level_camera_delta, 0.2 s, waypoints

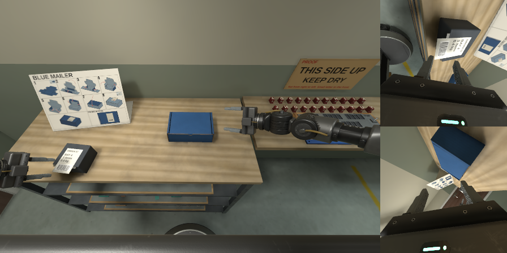R 167 533 461, -82 38 42, 0 74 -67, 80. L -552 581 251, 38 82 41, 10 -49 87, 48. Base. Head 0 52. Camera 712, 0 79 62, 100 0 0

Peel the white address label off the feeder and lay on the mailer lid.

R500501501501500500500 L486503495501500499500 B500500500
